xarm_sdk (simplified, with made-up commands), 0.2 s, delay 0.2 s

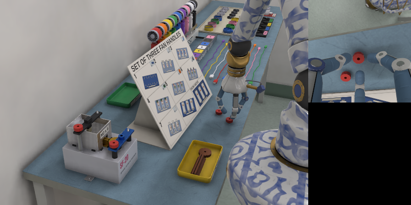R 297 -348 47, 0 0 -100, 64 77 0, 33, tips 0 -25 146, 21 11 146, -21 13 147. Base. Camera 122 797 714, 33 -81 -49, -92 -38 0
arm.set_servo_cartesian([297.0, -348.2, 46.6, -179.9, -0.2, 140.1])
arm.set_gripper_position(197)
arm.move_thumb(0.0, -24.8, 146.1)
arm.move_index(21.2, 11.4, 146.0)
arm.move_middle(-20.9, 12.7, 146.5)
base.move(0.0, 0.0, 0.0)

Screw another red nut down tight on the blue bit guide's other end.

arm.set_servo_cartesian([297.0, -348.2, 39.4, -179.9, -0.2, 141.6])
arm.move_thumb(0.0, -24.2, 145.8)
arm.move_index(21.3, 11.6, 146.0)
arm.move_middle(-21.2, 12.8, 146.6)
